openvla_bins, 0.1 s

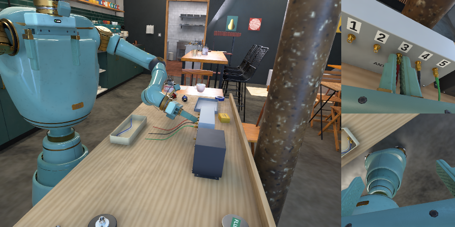R -310 -138 588, -5 94 35, -50 28 -82, 110. L 100 25 901, 87 49 -11, -18 9 -98, 8. Base. Camera 1255, 5 -94 -35

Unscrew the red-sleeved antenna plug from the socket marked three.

128 128 128 128 128 128 255 128 128 128 88 123 135 11 128 128 128
